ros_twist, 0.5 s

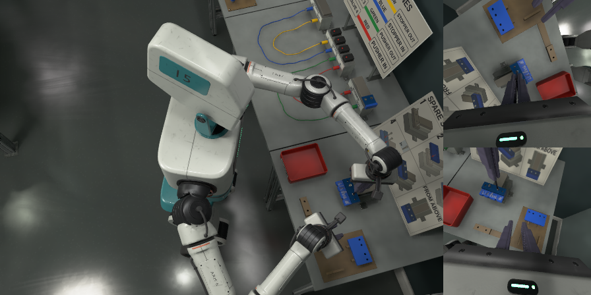R 497 -176 139, 44 32 -84, 59 -81 1, 24. L 562 -19 151, -1 0 -100, -100 -9 1, 4. Base. Camera 205 -489 1432, -9 39 -92, 99 17 -3

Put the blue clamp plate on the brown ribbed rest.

right_twist: {linear: {x: 0.000, y: 0.000, z: 0.000}, angular: {x: 0.00, y: 0.00, z: 0.00}}
right_gripper: {position: 0.024}
left_twist: {linear: {x: -0.001, y: 0.000, z: 0.002}, angular: {x: 0.01, y: -0.01, z: 1.73}}
left_gripper: {position: 0.000}
cmd_vel: {linear: {x: 0.000, y: 0.000}, angular: {z: 0.000}}
